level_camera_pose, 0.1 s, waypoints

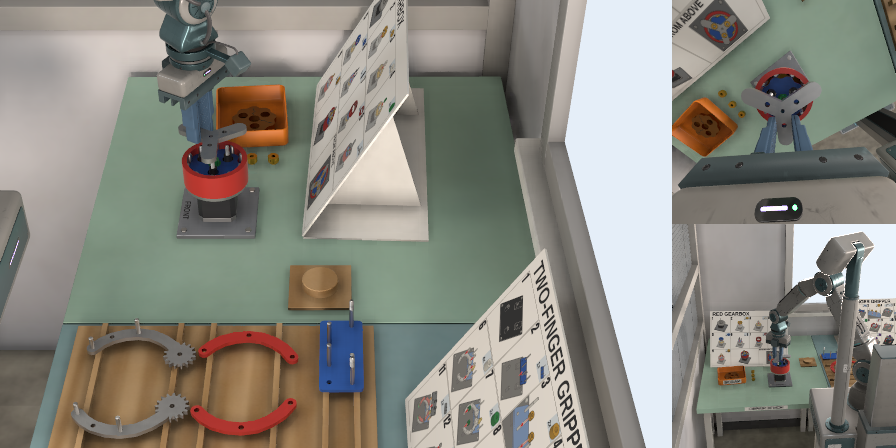R -204 956 1365, 1 100 1, -51 1 -86, 21. Base. Camera 1104, 0 64 77, 100 0 0
R449739591501600501449501414021 B500500500

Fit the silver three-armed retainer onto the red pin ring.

R449741591501600501450501413013
